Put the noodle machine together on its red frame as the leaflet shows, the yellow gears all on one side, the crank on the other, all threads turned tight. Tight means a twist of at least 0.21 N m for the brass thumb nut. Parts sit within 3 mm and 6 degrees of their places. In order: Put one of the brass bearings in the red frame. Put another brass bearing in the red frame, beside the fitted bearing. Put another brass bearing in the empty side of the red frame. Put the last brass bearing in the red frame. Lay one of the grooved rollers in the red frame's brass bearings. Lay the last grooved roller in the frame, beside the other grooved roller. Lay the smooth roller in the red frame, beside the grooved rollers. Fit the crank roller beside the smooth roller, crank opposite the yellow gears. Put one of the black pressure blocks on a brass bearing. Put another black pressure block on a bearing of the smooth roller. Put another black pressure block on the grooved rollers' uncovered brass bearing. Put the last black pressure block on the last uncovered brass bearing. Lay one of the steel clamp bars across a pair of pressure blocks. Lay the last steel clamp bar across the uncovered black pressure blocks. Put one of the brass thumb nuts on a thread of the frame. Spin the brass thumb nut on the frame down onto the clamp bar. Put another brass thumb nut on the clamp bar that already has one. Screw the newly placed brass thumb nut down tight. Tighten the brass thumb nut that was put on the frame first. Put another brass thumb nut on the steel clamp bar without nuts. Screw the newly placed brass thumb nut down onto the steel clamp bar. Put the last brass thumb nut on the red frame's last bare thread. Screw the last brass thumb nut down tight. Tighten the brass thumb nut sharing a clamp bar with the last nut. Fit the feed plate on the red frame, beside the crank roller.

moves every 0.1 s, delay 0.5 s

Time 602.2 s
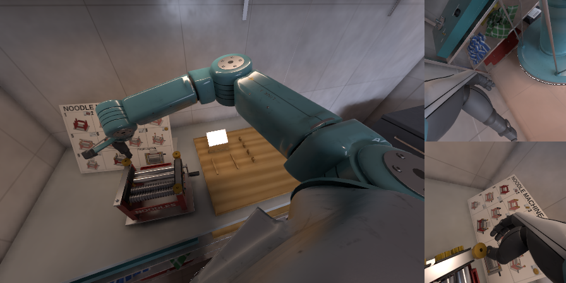C545 R423599329500600501426499567026t514532622i524573626m506573626e510536334 L443690164505589454542456421096t515512623i521394624m504394625e474582125 E459545

R495500518500489501500t505517500
R507500517500489500500t498516499
R515500513501488500500t495512499
R519501503501487500500t492503500
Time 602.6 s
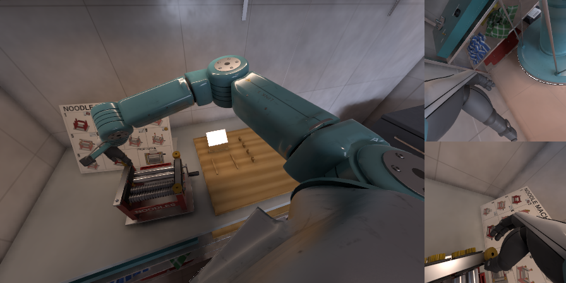C545 R418600324501600500415501553052t507506624i524573626m506573626e507537333 L443690164505589454542457420096t515512623i521394624m504394625e473582126 E459545

R518503492500487500500t491494501e518499508
R512503482500488499500t489487502e510498504
R505503476499488499500t493480504e500499500
R495503476499487499500t499475505
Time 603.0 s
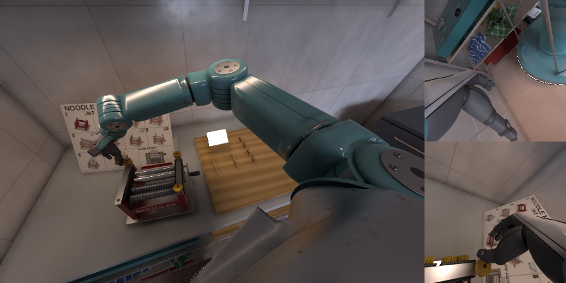C545 R415600328500600499407500538035t528523624i524573626m506573626e509539334 L443690164505589454542457420096t515512623i521394624m504394625e474582126 E459545

R488504479499487499500t503472505
R486504486499488499500t508473504
R486504494499488500500t515477504
R492504504499488500500t520484504
